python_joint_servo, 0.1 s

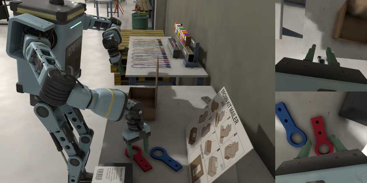R joints 80 57 -100 86 68 -62 92, 473 -420 39, 11 -14 -98, -80 -60 0, 67. L joints 81 55 -99 143 42 -85 92, 315 203 151, 35 0 -94, -1 -100 0, 36. Torso joints 506. Base. Camera 522 -1150 725, -7 88 -47, 100 8 1
right.servo_j([1.399, 0.987, -1.748, 1.500, 1.190, -1.081, 1.601])
right.gripper.move(0.067)
left.servo_j([1.405, 0.958, -1.726, 2.490, 0.736, -1.477, 1.600])
left.gripper.move(0.036)
torso.move(0.506)
base.move(0.000, 0.000, 0.000)

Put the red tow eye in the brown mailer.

right.servo_j([1.370, 0.965, -1.748, 1.460, 1.185, -1.045, 1.590])
left.servo_j([1.404, 0.958, -1.727, 2.491, 0.735, -1.477, 1.600])
